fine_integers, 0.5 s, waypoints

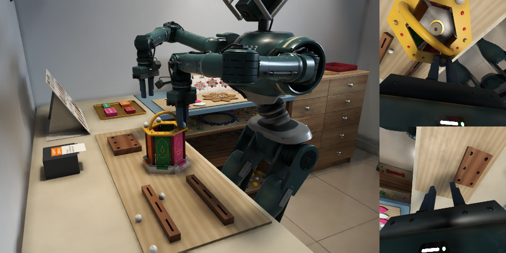R 404 -266 992, -1 0 -100, 87 50 -1, 34. L 370 29 949, 0 0 -100, -87 -50 0, 16. Base. Camera 754 944 1294, -39 -86 -34, -91 41 -1
40390,-26599,99207,-15722,-27145,67,3407,36964,2920,94864,-27142,15765,72,1637,0,0,0

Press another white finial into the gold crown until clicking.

40377,-26594,99184,-15720,-27144,71,3407,36963,2920,94564,-27142,15765,72,3137,-1,0,0
